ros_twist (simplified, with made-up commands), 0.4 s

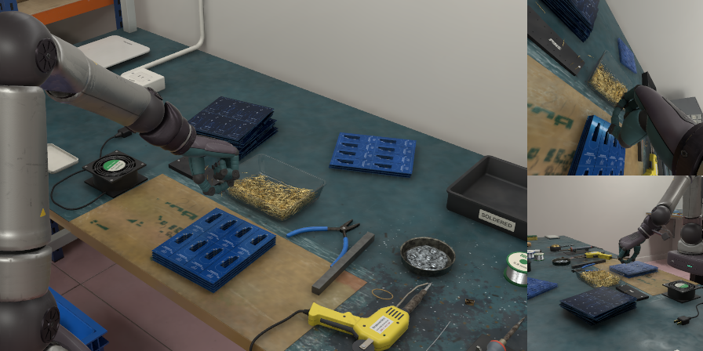R 542 90 62, 0 -34 -94, 99 -12 4, 0, tips 18 41 107, 19 52 108, 7 45 63, -10 42 56, -22 42 51. Base. Camera -263 -746 821, 63 57 -53, 67 -74 -1

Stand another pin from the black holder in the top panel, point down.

twist: {linear: {x: -0.013, y: -0.023, z: -0.034}, angular: {x: 0.01, y: 0.00, z: 0.01}}
gripper: {position: 0.000}
thumb: {thumb_x: 0.000, thumb_y: 0.000, thumb_z: 0.000}
index: {index_x: 0.000, index_y: 0.000, index_z: 0.000}
middle: {middle_x: 0.000, middle_y: 0.000, middle_z: 0.000}
ring: {ring_x: 0.000, ring_y: 0.000, ring_z: 0.000}
little: {little_x: 0.000, little_y: 0.000, little_z: 0.000}
cmd_vel: {linear: {x: 0.000, y: 0.000}, angular: {z: 0.000}}
